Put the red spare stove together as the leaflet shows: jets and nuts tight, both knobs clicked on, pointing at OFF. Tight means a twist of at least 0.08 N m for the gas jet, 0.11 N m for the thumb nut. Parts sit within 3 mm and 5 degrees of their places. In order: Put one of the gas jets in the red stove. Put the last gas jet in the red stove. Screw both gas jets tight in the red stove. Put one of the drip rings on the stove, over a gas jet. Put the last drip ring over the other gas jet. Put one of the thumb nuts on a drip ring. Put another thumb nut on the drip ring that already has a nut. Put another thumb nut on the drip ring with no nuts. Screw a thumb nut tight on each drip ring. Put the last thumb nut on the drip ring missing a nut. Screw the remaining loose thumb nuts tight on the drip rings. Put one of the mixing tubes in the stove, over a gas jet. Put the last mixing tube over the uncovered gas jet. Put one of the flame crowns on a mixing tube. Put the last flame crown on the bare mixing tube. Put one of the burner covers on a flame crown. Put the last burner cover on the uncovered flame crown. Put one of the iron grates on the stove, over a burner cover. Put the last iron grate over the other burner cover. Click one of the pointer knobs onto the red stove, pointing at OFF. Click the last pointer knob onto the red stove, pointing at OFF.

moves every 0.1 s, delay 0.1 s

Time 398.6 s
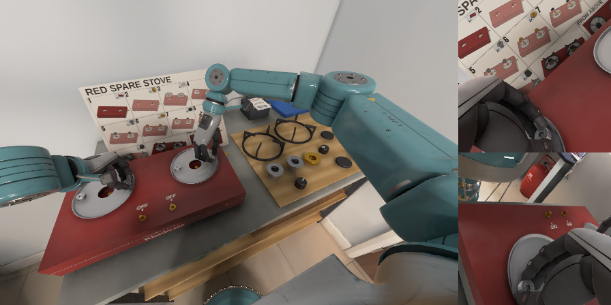C546 R485592336508600502433507426011t514534624i524560625m506559625e557540328 L427593311508600506520504402011t517467624i523440625m506443625e376534236 E477546

R500501499503540503500 L502500500504541500500t497490497i500504499m500503499
R500501500503536502500 L502500500503537501500t496489497m500504498
R500501500503534502500e521483494 L501500500503534501500t498488496i499506498m500506497
R500501500502533502500 L500501501503533501500t499487496i499507498
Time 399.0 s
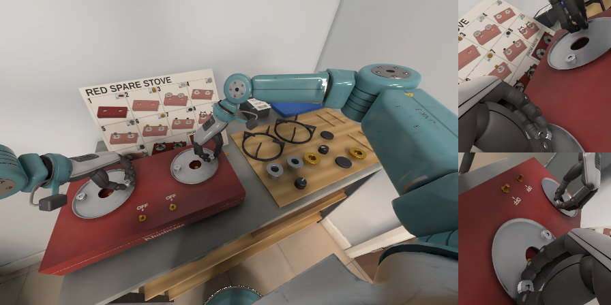C546 R485592336507600503403507476010t514534624i524559625m506558624e572537326 L427593311510599506463509407011t515467624i524440625m506442625e373533228 E477546

R500501500502533502500 L500500501503533501500t500487496e500518505
R499501500503535502500e505490497 L500500500503535502500t500489497i499505499m500506498e502529511
R499502499503537501500e501506501 L501500500504538502500t499488496i499506498m500506497
R500501500504540501500e495513503 L501500500504541501500t498492498i499505499m500505498
